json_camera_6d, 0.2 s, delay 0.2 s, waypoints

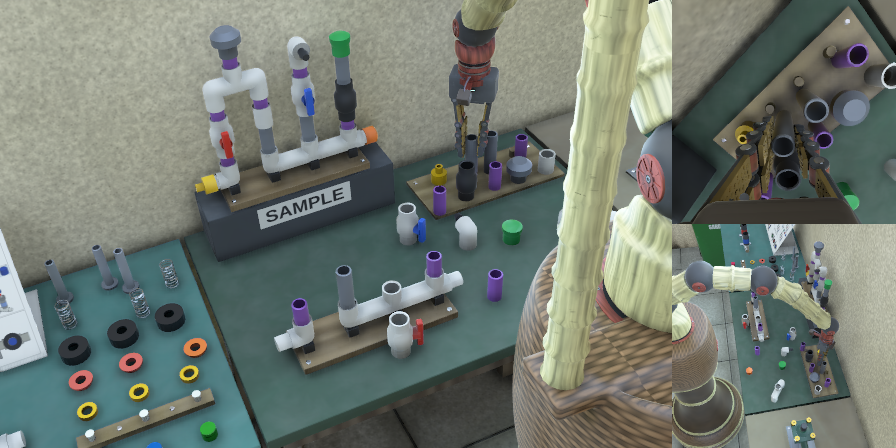R 288 -168 1680, 9 76 65, 94 15 -30, 25. Base. Camera 1087, -9 -76 -65
{"arm": {"position": [0.288, -0.168, 1.680], "rotation": [0.319, -0.634, 0.704, 0.944, 0.146, -0.296], "gripper": 0.025}, "base": [0.000, 0.000, 0.000]}

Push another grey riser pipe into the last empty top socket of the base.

{"arm": {"position": [0.273, -0.211, 1.617], "rotation": [0.319, -0.636, 0.702, 0.943, 0.143, -0.299], "gripper": 0.001}, "base": [0.001, -0.001, 0.000]}
